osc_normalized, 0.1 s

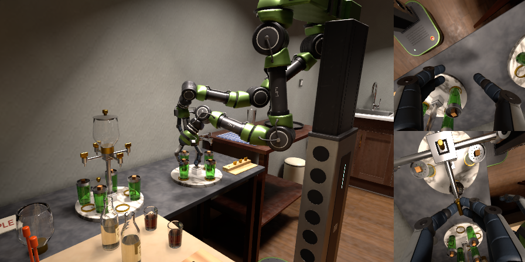R 517 264 265, -9 -1 -100, -98 16 9, 3, tips 0 -10 145, 12 8 147, -12 12 146. L 379 361 174, 0 0 -100, 57 82 0, 53, tips 0 36 146, 12 -34 146, -12 -34 147. Base. Camera -464 1181 608, 68 -70 -23, -71 -70 2

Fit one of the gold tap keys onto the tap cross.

[0.000, 0.000, 0.000, 0.000, 0.000, 0.000, 1.00, 0.000, -0.031, 0.012, 0.000, 0.036, 0.018, 0.000, 0.018, 0.010, 0.000, 0.000, 0.000, 0.000, 0.000, 0.000, -0.04, 0.000, 0.050, 0.000, 0.000, -0.054, 0.000, 0.000, -0.053, 0.000, 0.000, 0.000, 0.000]
